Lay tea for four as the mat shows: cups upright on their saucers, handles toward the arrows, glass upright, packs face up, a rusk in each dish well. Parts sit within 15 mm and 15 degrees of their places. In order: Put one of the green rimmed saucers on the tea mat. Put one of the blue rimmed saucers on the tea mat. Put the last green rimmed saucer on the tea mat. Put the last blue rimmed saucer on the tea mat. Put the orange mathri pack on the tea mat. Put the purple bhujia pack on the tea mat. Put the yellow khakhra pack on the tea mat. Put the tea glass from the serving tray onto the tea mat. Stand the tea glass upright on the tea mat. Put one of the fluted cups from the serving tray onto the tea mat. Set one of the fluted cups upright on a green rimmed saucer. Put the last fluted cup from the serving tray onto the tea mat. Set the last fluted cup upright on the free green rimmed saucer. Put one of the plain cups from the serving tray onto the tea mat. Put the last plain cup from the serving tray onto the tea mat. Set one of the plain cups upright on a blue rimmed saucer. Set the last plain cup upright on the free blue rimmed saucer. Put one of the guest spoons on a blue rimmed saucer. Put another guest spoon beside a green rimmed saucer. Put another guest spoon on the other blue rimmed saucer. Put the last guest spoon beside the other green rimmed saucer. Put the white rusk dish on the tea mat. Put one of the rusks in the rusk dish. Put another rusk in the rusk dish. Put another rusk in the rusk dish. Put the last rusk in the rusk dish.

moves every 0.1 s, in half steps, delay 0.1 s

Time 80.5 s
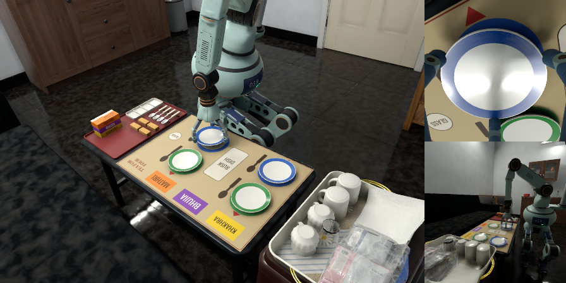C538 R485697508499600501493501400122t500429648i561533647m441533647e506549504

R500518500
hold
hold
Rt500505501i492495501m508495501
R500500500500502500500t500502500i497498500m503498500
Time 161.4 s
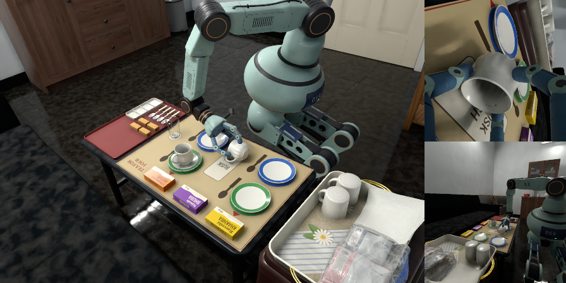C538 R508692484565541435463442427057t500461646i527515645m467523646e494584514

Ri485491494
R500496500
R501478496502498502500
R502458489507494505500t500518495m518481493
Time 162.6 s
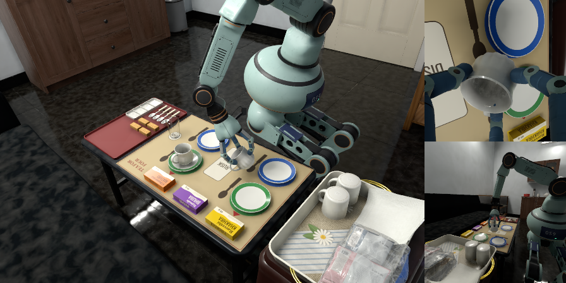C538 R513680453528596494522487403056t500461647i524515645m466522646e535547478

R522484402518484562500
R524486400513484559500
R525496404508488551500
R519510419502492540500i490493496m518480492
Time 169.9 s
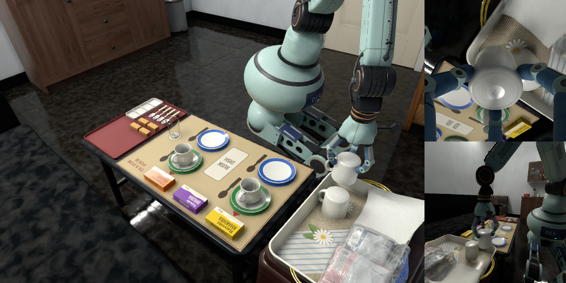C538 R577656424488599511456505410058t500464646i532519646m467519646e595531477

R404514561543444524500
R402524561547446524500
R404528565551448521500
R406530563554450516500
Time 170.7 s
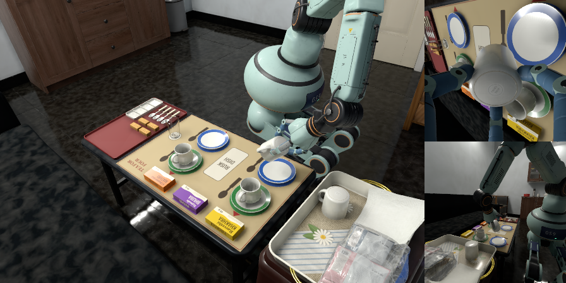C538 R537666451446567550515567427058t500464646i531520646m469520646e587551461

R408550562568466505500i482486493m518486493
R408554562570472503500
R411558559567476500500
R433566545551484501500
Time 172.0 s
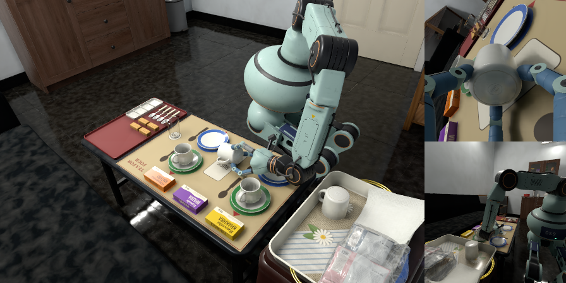C538 R508691470428524565527596494059t500462647i532520646m468519646e573593450

Rt500499500i501501500m499501500
Rt500497500i503502500m497502500
Rt500496500i504502500m496502500
Rt500488500i511505500m489505500
Rt500490500m488505500
Ri507503500m489505500
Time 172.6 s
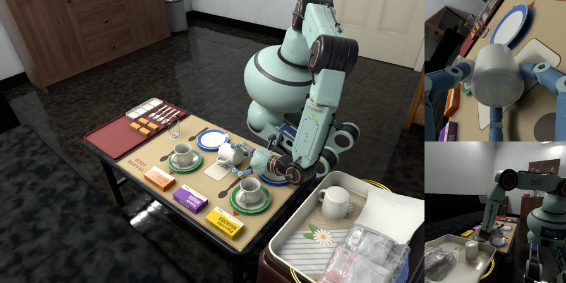C538 R508691470428524565527596495081t500452647i541525646m458525646e573593450

Rm496502500
Rm501499500
hold
hold
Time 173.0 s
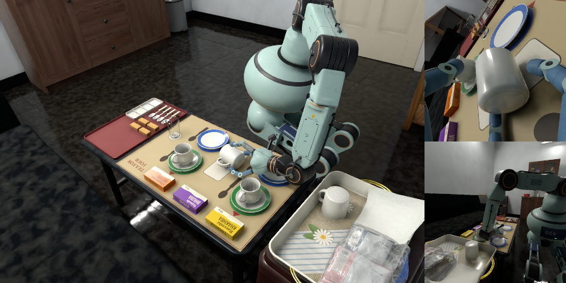C538 R508691470428524565527596495086t500450646i544526646m455526646e573593450

Ri500499500
hold
R509494492t500502500i497498500m503499500
R523484479t500508499i490494499m510494499
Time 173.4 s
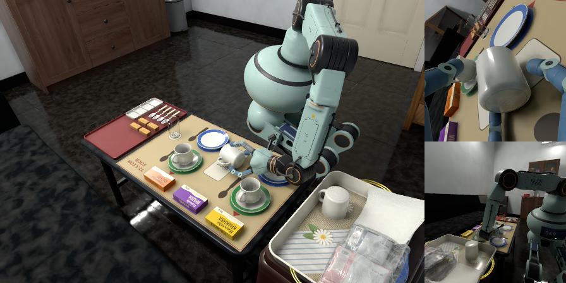C538 R509690470428524565527596495084t500450647i543525646m456525646e574593450

R542472464494502499500t500504500i496498500m504498500
R557458448482504501500t500510499i488493499m512493499
R564450439466510502500t500498501i503502501m497502501
R562448439450516503500
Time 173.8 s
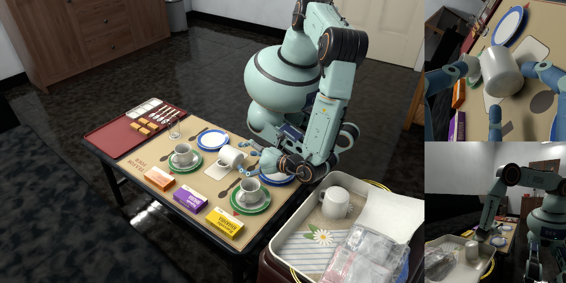C538 R521682459429532563525595480065t500458646i534519646m465520646e582582450

R557450445440522505500
R555452447438528504500t500498500
R555454445439532501500m499500500
R553456445441534501500
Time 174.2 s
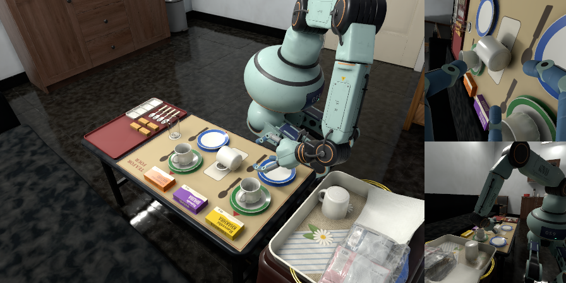C538 R532674448438555556516579440077t500453647i540523647m459524647e587562456

R553460445443536499500
R555466445444540496500
R557470445446542494500
R557476445449546491500
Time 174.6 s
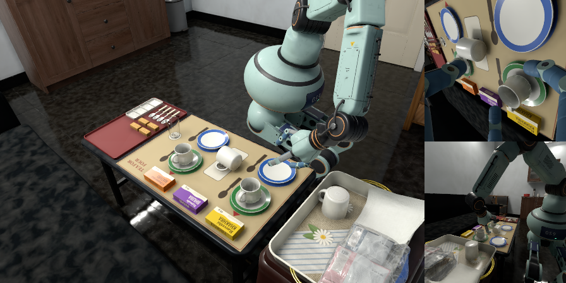C538 R546665434455580540491541409078t500453647i540523647m459523647e589548463

R556482443453548488500
R558488440455550486500
R558494442456550484500
R560498440460552481500
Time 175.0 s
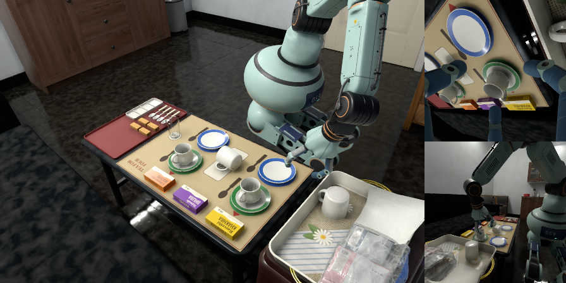C538 R558663422472593525462514409078t500453647i540523647m459523647e590542467

R558502440464552480500
R556504443467552478500
R548504452474544479500
R534504465483532483500
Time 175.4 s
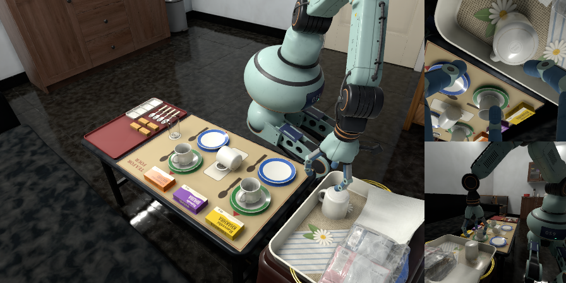C538 R572663408495600505427499431078t500453647i540523647m459523647e590541467

R521504480490520488500
R509504492
hold
R500500500
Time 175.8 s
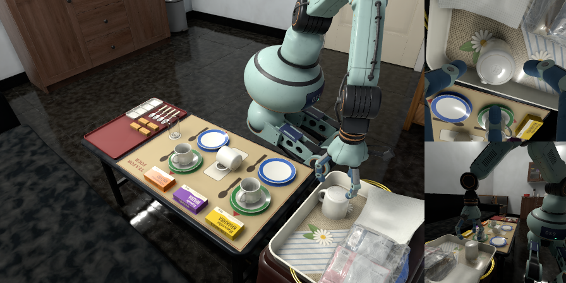C538 R575664405500600500421500438078t500453647i540523647m459523647e590542467

hold
R500516500
R500544500
R500560500498502500500
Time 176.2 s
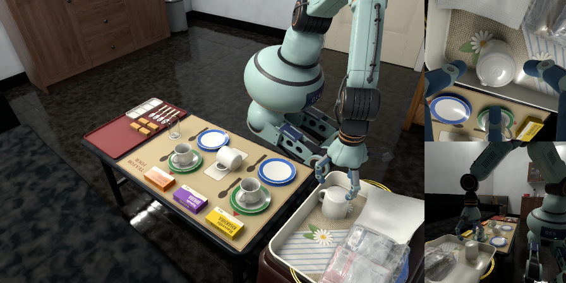C538 R575668405500600501422500438078t500453647i540523647m459523647e589544465

R500560500
R500544500
hold
R500502500
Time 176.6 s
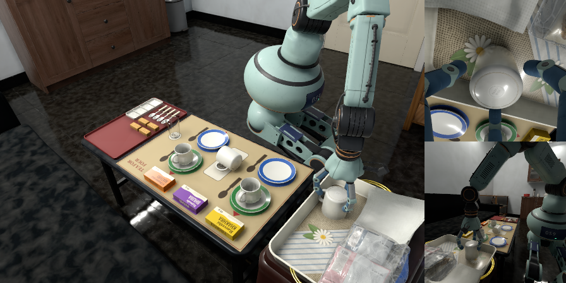C538 R575678405500600500421500439078t500453647i540523647m459523647e589550462

hold
hold
R500500500t500512500i490494500m510494500
Rm511494500
Rt500513500i489494500m511494500
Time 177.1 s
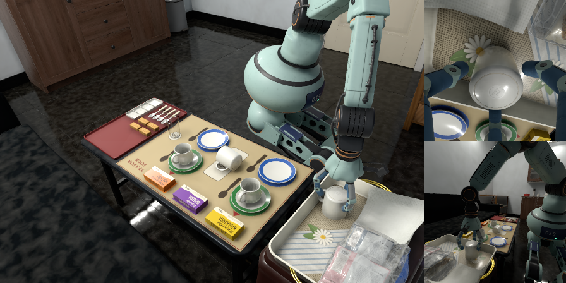C538 R575677405500600500421500439061t500463647i534519647m466519647e589550462

Rt500501499i498499499m502499499
Rt500506498i490495497m510495497
Rt500513495i482490493m518490493
Rt500517495i478488492m522488492
hold
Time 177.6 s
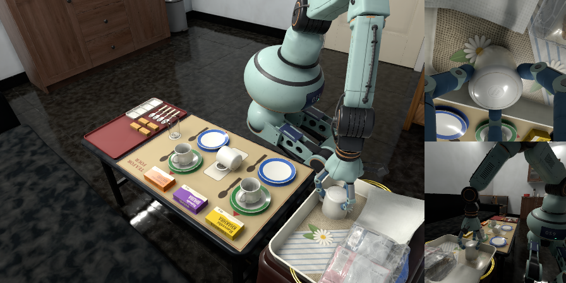C538 R575678405500600500421500439058t500464646i533519646m467519646e589550462

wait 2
R500476500i480488493
R500448500
R495420507502496502500
R490410520507488507500
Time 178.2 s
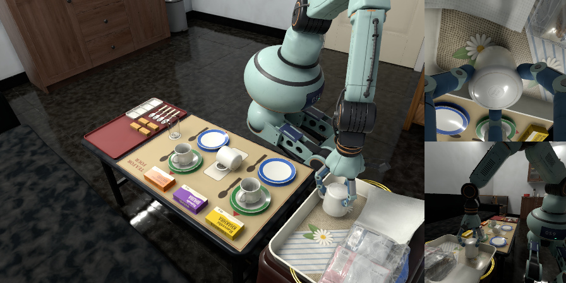C538 R575667405500600500422500438058t500464646i533519646m467519646e590543466

R474438548517470515500
R459478575526452521500
R452504589535446524500
R448512593539444523500
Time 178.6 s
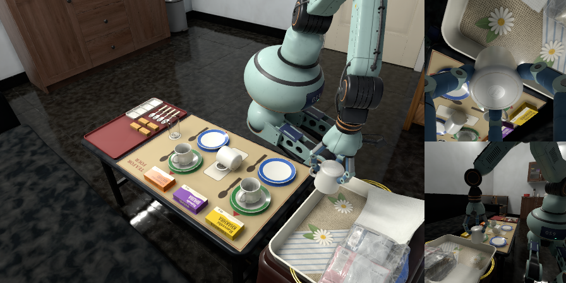C538 R568659417487598512440502420058t500464646i533518646m467519646e591537471

R448518593542444519500
R450522593544446516500
R450526593547448513500
R450528591551450511500i479489493m520487493
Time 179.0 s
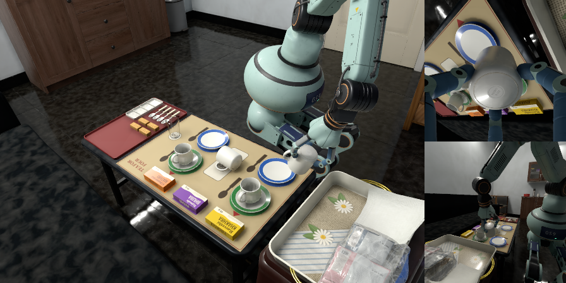C538 R555663441463586534480528406058t500464646i533518646m467519646e592539469

R450532591555454510500
R452534590556456508500
R452538590558458503500
R452540589559462501500
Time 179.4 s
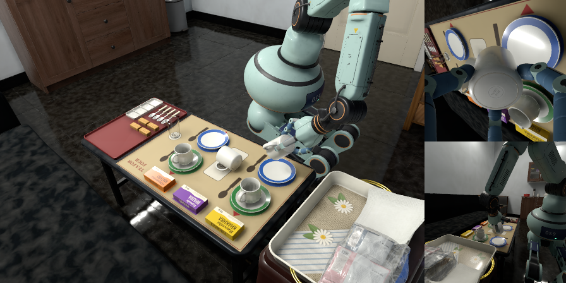C538 R545669458447570548505559420058t500464646i533519646m467519646e592548463

R450544589563466500500
R452546589565468498500
R452546589566472496500
R453546586564478496500
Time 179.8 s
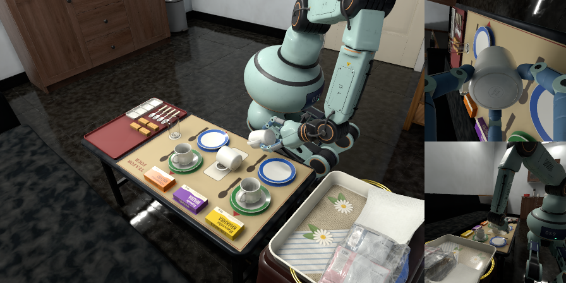C538 R532679480432540561523591466058t500464646i533519646m467519646e590568454

R464550568550484497500
R476554545534490498500
R488546523518496499500
R497532507
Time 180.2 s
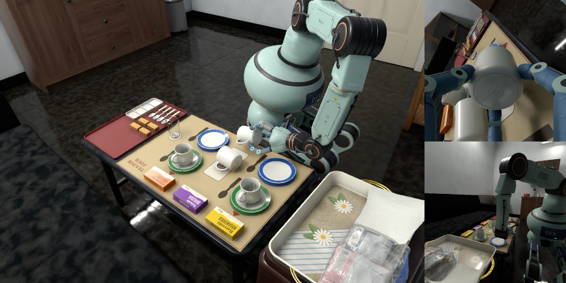C538 R526689491428524565527596495058t500464646i532519646m467519646e587588450

R500518502
hold
R500502500
hold
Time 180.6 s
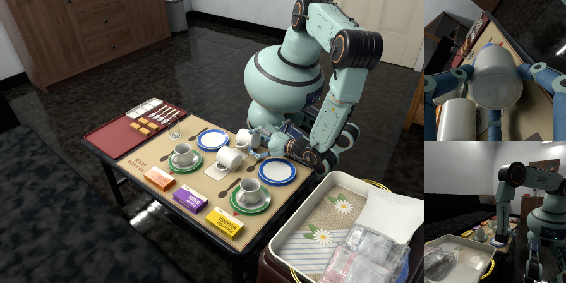C538 R526691491428523565527596495058t500464646i532519646m467518646e587590450

R500500500500500500500
hold
hold
hold
R500500500500500500500i481488493m521489493
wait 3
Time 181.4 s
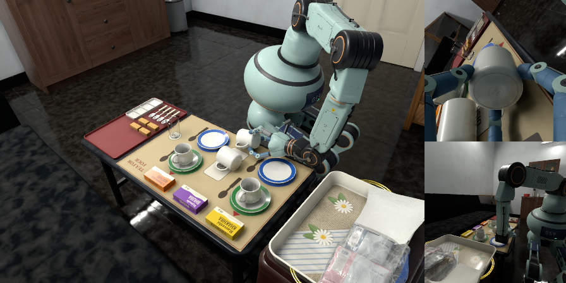C538 R526691491428523565526596495059t500463646i533519646m467519646e587591450

Rt500515495m520489493
Rt500507498i491494497m510494497
Rt500499500i500500501m500500501
Rt500498500i502501500m498501500
Rt500496500i503502500m496502500
Rt500488500i510506499m490506499
Rt500488500m489506499
Rt500492500i507504500m491506499
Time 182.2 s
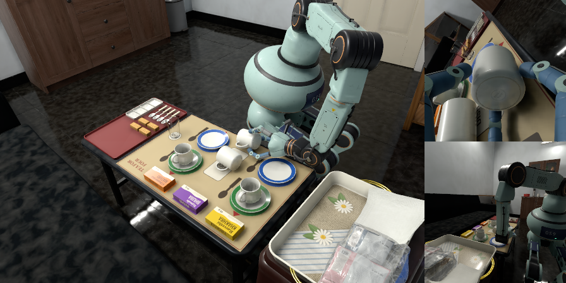C538 R526691491428523565526596495080t500452646i541524646m458524646e587590450

Ri502501500m497502500
Rm501499500
hold
Rm503498500
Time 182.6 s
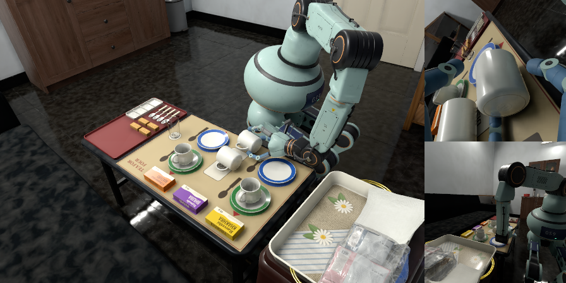C538 R526691491428523565526596495085t500450646i544525646m455526646e587590450

hold
hold
hold
hold
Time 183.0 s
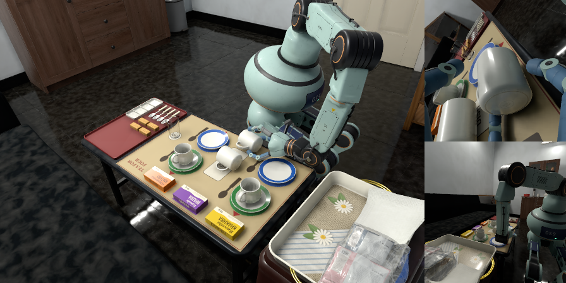C538 R526691491428523565526596495084t500450646i544525646m457525646e587590450

hold
R502500500498500498500
hold
hold
R502498498t500499500i501501500m499501500
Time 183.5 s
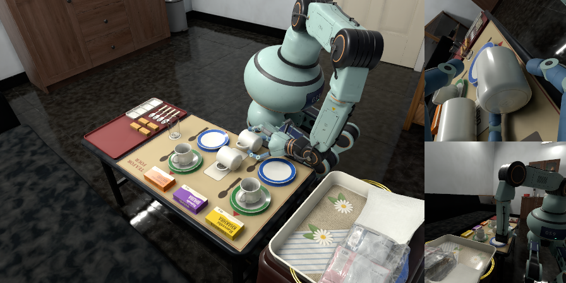C538 R526691491428524565527596494084t500450646i544525646m457525646e587590450

R514488485500502498500t500498500m498501500
R523476471495506495500
R511464470481520483500i501501500
R489456476468536469500
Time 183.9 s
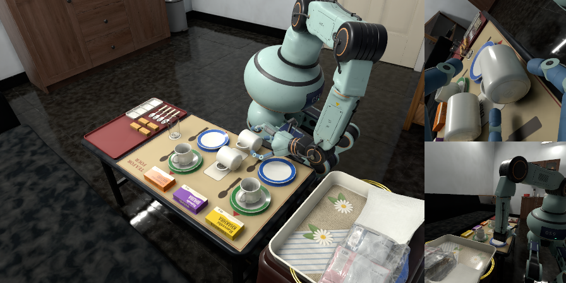C538 R529686486434533568532594486087t500448646i544526646m455526646e586580451

R475460486460544463500
R471468497460544459500
R469478510461542456500
R467484518461542456500
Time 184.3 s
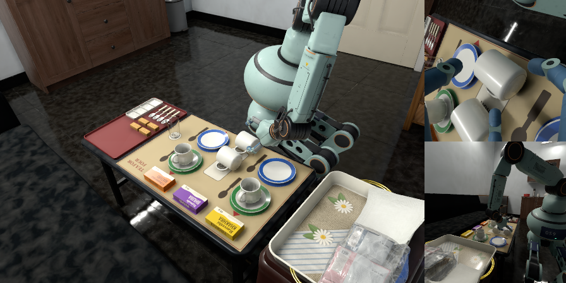C538 R525680486474568568547571447088t500448646i545526646m455526646e566555460

R466490527461542456500
R467494529461542456500
R469496530459540457500
R471498532455538458500
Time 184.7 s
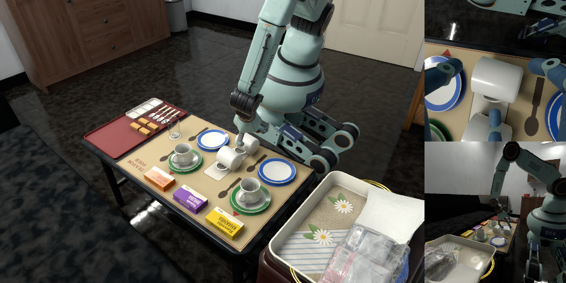C538 R519679491519587545542534416088t500448646i545526646m455526646e543546475

R471498532453538458500
R471498532453538458500
R473502530452538460500
R473506530451540465500
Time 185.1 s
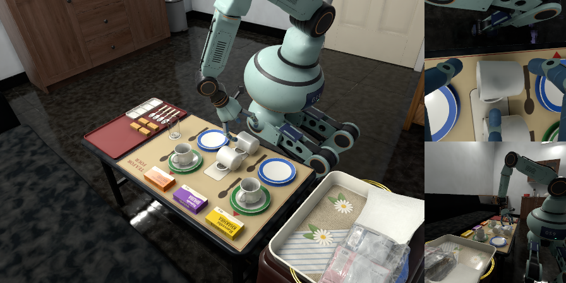C538 R514679497557582496514486402088t500448646i545526646m455526646e518547495

R477512531451540465500
R479518530451540465500
R483528528451540468500
R486534523454538472500
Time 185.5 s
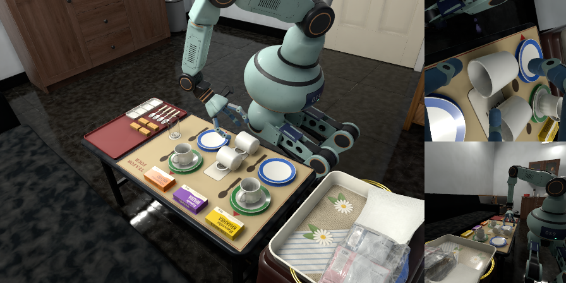C538 R510682501566560455482455413088t500448646i545526646m455526646e498563519

R491530518465532478500
R494522513477522484500
R497512507488512492500
hold
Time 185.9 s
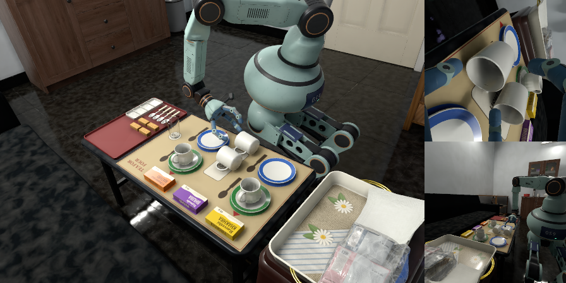C538 R508687504562541433461443428088t500448646i545526646m455526646e491578532

hold
R523508483497496505500
R543518469493494507500
R542522466495496505500
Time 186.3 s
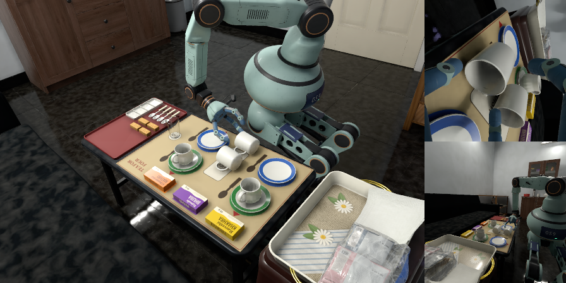C538 R513689500563541434464440429088t500448646i545526646m455526646e491579528

R531518470
R519510482
R507504495
hold
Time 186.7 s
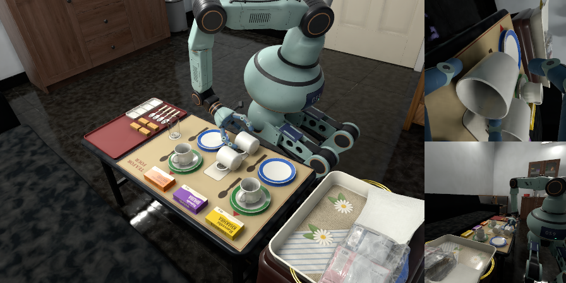C538 R517691496563541434465439429088t500448646i545526646m455526646e492581523

hold
Rt500506500i495497500m506497500
Rt500512500i489494500m511494500
Rt500512500i489494500m511494500
Ri490494500m499501500
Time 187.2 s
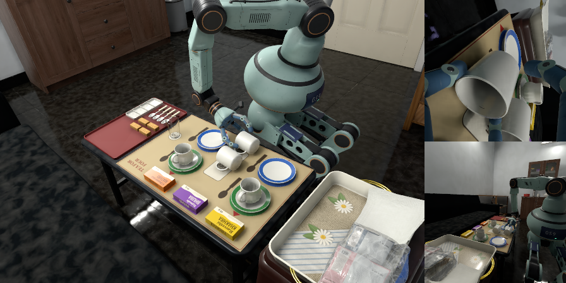C538 R517691496563541434465439429071t500456647i535521646m461524647e492581523

Rt500498500i490494500
Rt500501500i499499500m502497500
Rt500507498i495497498m513492498
Rt500515497i488493495m520488496
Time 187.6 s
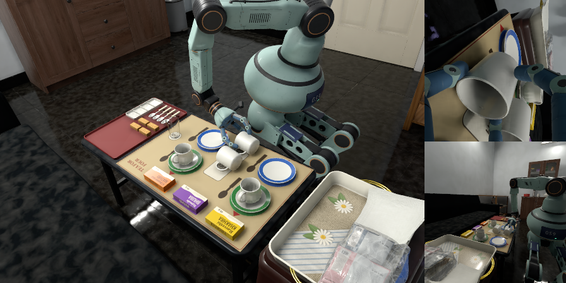C538 R517691496563541434465439429067t500456647i530518646m460524647e492581523

Rt500519495i483490493m523485494
Ri488493496m519484495
Rt500518496m519483495
Ri490494497m519482494
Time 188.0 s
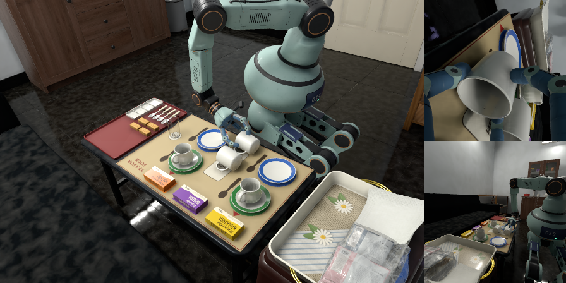C538 R517691496563541434465439429061t500458646i524515644m463525646e492581523

hold
R500496500
R502476498502502500500m518481494
R503456493509504496500
R509454484528512485500
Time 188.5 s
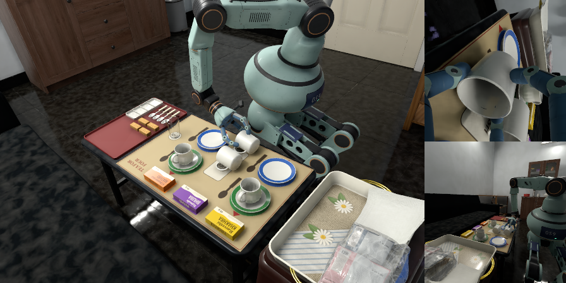C538 R517686495562542434463442428061t500458646i524514644m462524646e493575522

R515464473546520475500
R518474466556526471500t500517496i491494496m518481494
R520478464558530473500
R518480466556532475500
